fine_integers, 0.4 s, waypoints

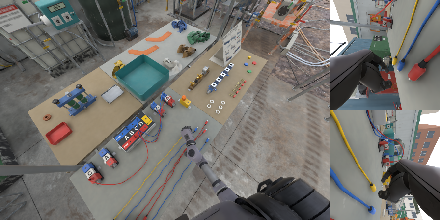R 374 -292 49, 41 -65 -64, 91 35 23, 12, tips 15 27 124, 22 65 125, 5 44 74, -11 40 66, -27 38 59. L 9 365 47, -22 74 -64, -85 -46 -24, 12, tips 15 -27 124, 22 -65 126, 5 -43 74, -11 -40 66, -27 -38 59. Base. Head -24 64. Camera 217 -25 899, 41 -18 -90, -40 -92 0
37435,-29220,4854,13901,18203,-3679,1238,1457,2727,12423,2211,6549,12528,500,4381,7403,-1134,4041,6568,-2713,3800,5917,894,36546,4671,-21216,11118,7804,1220,1497,-2710,12419,2209,-6531,12566,500,-4329,7426,-1131,-4020,6607,-2710,-3786,5941,0,0,0,-4148,11085

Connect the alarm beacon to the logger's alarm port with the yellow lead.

37517,-29244,4914,13894,18203,-3693,1198,1504,2658,12374,2203,6555,12526,500,4314,7351,-1158,4070,6501,-2720,3798,5925,921,36604,4671,-21255,11121,7838,1190,1482,-2784,12364,2181,-6538,12564,500,-4331,7437,-1156,-3981,6551,-2737,-3780,5950,355,171,-90,-4147,11085
